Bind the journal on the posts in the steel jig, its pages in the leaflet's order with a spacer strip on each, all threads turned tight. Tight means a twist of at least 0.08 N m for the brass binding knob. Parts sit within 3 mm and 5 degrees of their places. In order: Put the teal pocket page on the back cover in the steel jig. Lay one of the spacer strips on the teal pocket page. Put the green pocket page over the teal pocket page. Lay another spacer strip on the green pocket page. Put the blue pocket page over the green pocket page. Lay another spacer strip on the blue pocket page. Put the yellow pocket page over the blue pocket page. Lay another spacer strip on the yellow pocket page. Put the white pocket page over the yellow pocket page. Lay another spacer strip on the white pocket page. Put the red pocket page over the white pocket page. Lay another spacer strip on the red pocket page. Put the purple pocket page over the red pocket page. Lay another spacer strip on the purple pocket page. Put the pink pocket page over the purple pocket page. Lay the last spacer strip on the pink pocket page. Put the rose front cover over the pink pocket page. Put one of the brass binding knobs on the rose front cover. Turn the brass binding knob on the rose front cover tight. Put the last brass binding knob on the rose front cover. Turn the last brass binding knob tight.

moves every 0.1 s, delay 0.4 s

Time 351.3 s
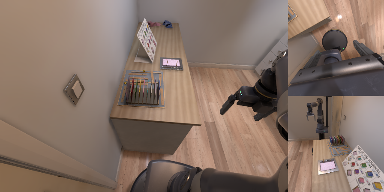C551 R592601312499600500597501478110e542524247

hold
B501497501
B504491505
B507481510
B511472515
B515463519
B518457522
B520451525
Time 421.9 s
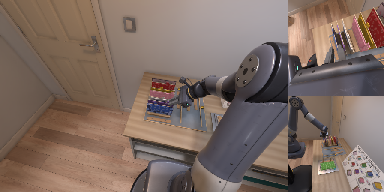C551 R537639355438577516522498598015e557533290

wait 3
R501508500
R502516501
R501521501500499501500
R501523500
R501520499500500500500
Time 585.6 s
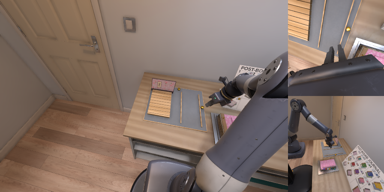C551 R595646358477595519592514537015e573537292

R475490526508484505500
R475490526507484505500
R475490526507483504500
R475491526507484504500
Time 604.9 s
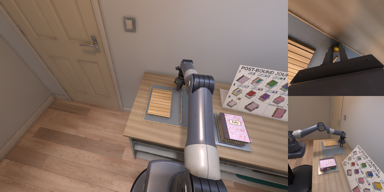C551 R572679417500600500580500560021e560589339

R516481467500484500500
R517490463499483500500
R519493461499482500500
R519493460500481500500
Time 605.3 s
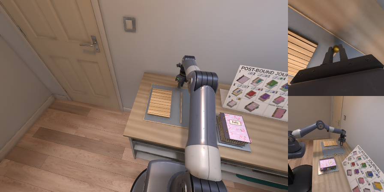C551 R573670415500600500578500563021e561581336

R519494460500481500500
R519494461499481500500
R518494462499482500500
R518494461500481500500
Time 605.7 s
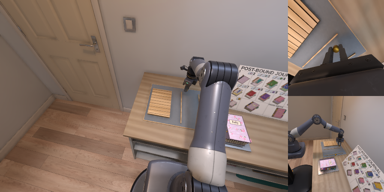C551 R581664398500600500556500583021e565562324

R518493461500481499500
R519494461499482499500
R519494460499482500500
R518494461499481500500
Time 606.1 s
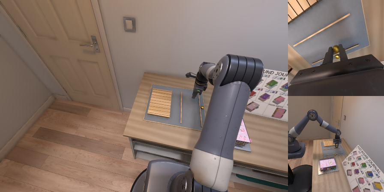C551 R590662381499600500531500595021e569552314

R518494461500481500500
R518494461500482500500
R519494461500481500500
R519494461499481499500
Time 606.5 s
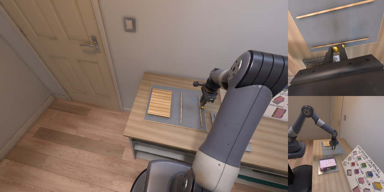C551 R597660366500600500507500600021e571546307

R520496458499482499500
R521499454499483500500
R520503456499487500500
R518506462500492500500
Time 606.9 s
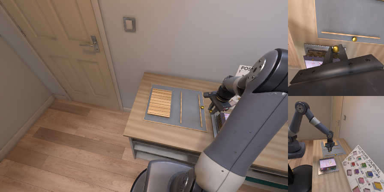C551 R606657347499600500474500597021e574539294

R513506472500495500500
R509504481
R504501491499499499500
hold
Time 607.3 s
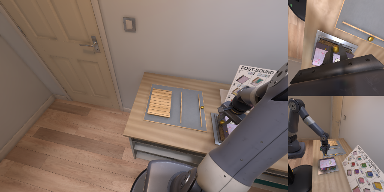C551 R614657331500600500455500589021e577536287

R500500500
hold
hold
hold
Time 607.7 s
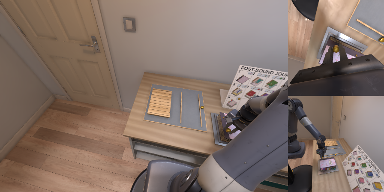C551 R618659322500600499450501587021e579536284

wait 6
R503503503
R506506505
R505506504
R502505501
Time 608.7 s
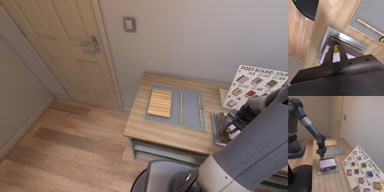C551 R618659322500600499450501587021e579536284

R500503499
R499503499
R500503499
R500503500
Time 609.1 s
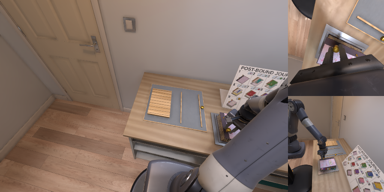C551 R620661324500600499450501587021e581537286

R500503500
R500504500
hold
hold
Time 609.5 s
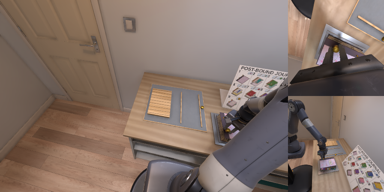C551 R620663323500600499450501587021e582538287

R500500500501523500500
R500500500501546500500
R500500500501554500500
R500500500500554500500
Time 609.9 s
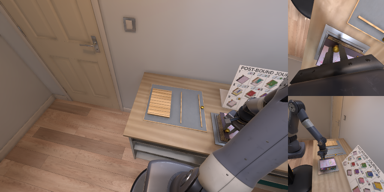C551 R620664324500600499450501587021e582539288

R500500499500554500500
R500500499501554500500
R500500499501555500500
R500500499500555500500
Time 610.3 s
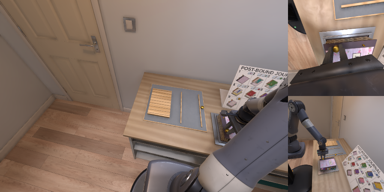C551 R620664324500600500514500599021e582539287

R500500499500555500500
R500500499500554500500
R500500499501555500500
R500500499501555500500
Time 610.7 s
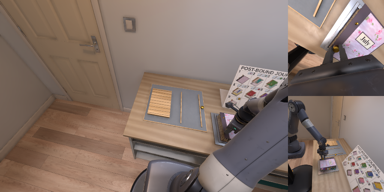C551 R620664324500600500588500548021e583539287

R500500499500555500500
R499500499500555500500
R499500499501555500500
R499500499501554500500
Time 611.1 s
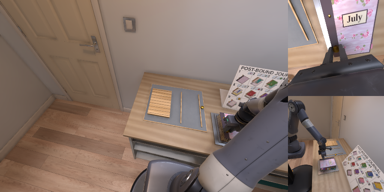C551 R620664324500600501598500478021e583539287

R499500500501554501500
R499500500501553501500
R500500500501554500500
R500500500501554500500
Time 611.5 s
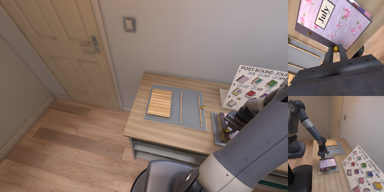C551 R620664324501600500549500413021e582538287

R500500500501555500500
R500499500501555500500
R500499500501554500500
R500499500501555500500
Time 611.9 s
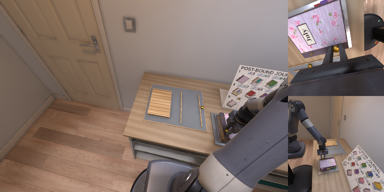C551 R620664323500600500461500408021e582539287

R500499500501555500500
R500499500500554500500
R500499500500555500500
R500499500500550499500
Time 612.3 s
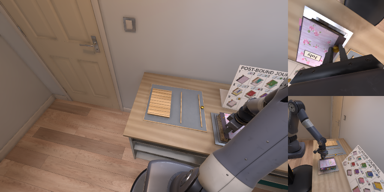C551 R620664323500600500405500468021e582539287

R500499500500532499500
hold
hold
R501499499501500500500
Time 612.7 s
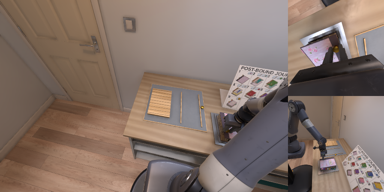C551 R620664323500600499408500538021e583539287

hold
R500499500
R500500500500500500510
R500500500500500500507
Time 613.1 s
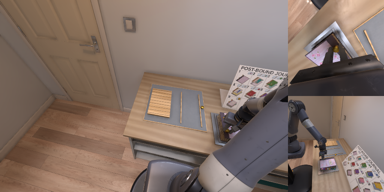C551 R620664323500600500416500554021e583539287

hold
hold
R500499499500496500500
R500499499500477500500
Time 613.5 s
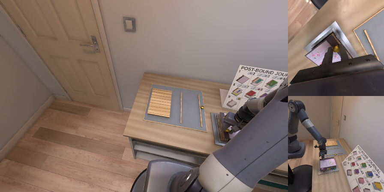C551 R620664324500600500416500554028e583539287

R500500500500456500500
R499500500500447500500
R499500500499445500500
R500499499500445499500
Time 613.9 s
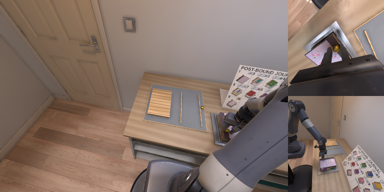C551 R620664324500600500409500541028e583539287

R500499499500445500500
R500499499499446500500
R500500500500446500500
R500500500500445500500
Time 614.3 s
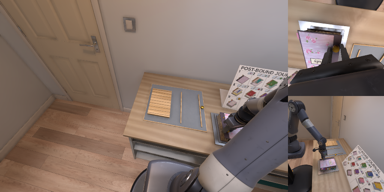C551 R620664324500600500404500471028e582539287

R500500499500444500500
R499500499499444500500
R499500499499445500500
R500499500500446500500
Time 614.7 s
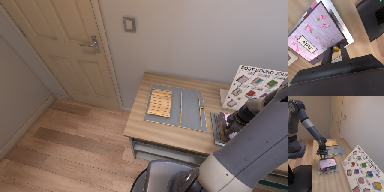C551 R620664324500600500466500406028e582539287

R500499500500446500500
R500500500500445500500
R500500500499446500500
R500499499499445500500
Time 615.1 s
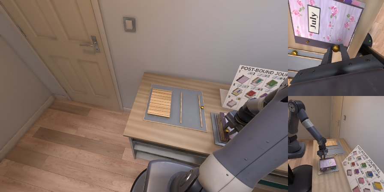C551 R620664324500600500547500412028e583539287

R499499499500446500500
R500500499500446500500
R500500500500445500500
R500500500500446500500
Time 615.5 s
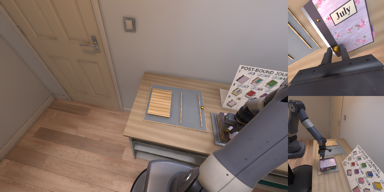C551 R620664324500600500594500467028e583539287

R500499500500444500500
R500499499500444499500
R500500499500446499500
R500500499499445500500
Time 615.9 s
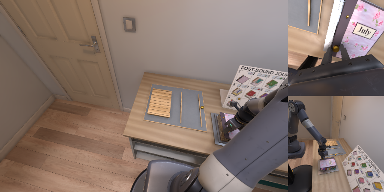C551 R620664324499600500589501546028e583539287

R500499500499445500500
R499499500500445500500
R500500500500450500500
R500500499500469500500
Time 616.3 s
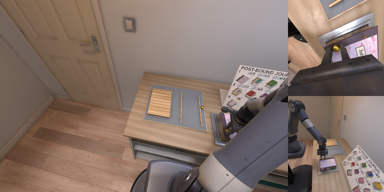C551 R620664323500600499514501599028e583539287

hold
hold
R500499500500500500472
hold
